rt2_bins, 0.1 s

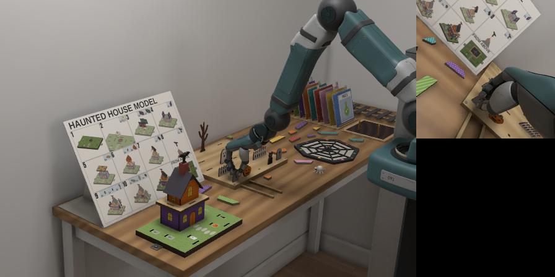R 77 -545 849, -3 -6 -100, 5 -100 6, 5, tips 15 36 124, 21 57 125, 4 56 126. Base. Camera 1528 501 1620, -73 -59 -35, -63 77 3

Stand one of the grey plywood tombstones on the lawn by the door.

0 128 128 128 128 128 128 255 128 130 128 128 127 128 128 127 128 128 128 128
